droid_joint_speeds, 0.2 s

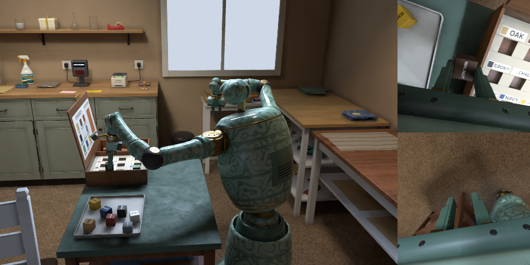R joints 144 44 -115 95 -111 111 -111, 584 -282 169, 9 -15 -99, -87 -50 -1, 30. L joints 108 89 -70 95 131 -132 106, 463 583 136, 9 14 -99, 82 -58 -1, 35. Torso joints 143. Base. Camera -907 1364 834, 67 -67 -33, -70 -71 1

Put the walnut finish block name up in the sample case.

[-0.02, 0.00, 0.00, 0.00, 0.00, -0.01, 0.01, 0.73, 0.40, -0.53, -0.46, -0.41, -0.15, 0.10, -0.04, 0.76, 0.005, 0.000, 0.000, 0.00]
